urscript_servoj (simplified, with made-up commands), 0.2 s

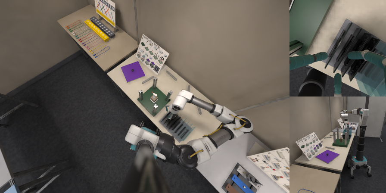R joints 85 47 -95 131 -98 86 17, 308 -113 1036, -1 -1 -100, -39 -92 1, 47, tips 0 -30 200, 26 15 200, -26 15 199. Torso joints 495. Base. Head 24 69. Camera 27 14 1994, 33 15 -93, 40 -92 -1
servoj([1.4913, 0.8199, -1.6567, 2.2813, -1.7033, 1.5097, 0.3008])
rq_move(186)
set_thumb([0.000, -0.030, 0.200])
set_index([0.026, 0.015, 0.200])
set_middle([-0.026, 0.015, 0.199])
set_torso([0.495])
set_base([0.000, 0.000, 0.0000])
set_head([0.4151, 1.1998])

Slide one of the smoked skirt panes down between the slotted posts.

servoj([1.3828, 0.8117, -1.7242, 2.2439, -1.8588, 1.4353, 0.2954])
rq_move(187)
set_middle([-0.026, 0.015, 0.200])
